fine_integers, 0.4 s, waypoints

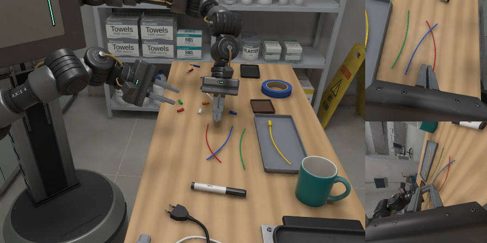R 587 192 172, 46 76 -46, 9 -55 -83, 22. L 602 356 46, 32 -41 -85, -76 -64 2, 3. Camera 1194 -294 587, -64 55 -54, 65 76 0
58679,19173,17212,-20864,1753,-5637,2157,60220,35639,4569,25446,-11743,7072,288

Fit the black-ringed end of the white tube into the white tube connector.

55269,18619,15905,-18691,6133,-4827,2157,61039,28953,8291,25971,-7328,4418,0
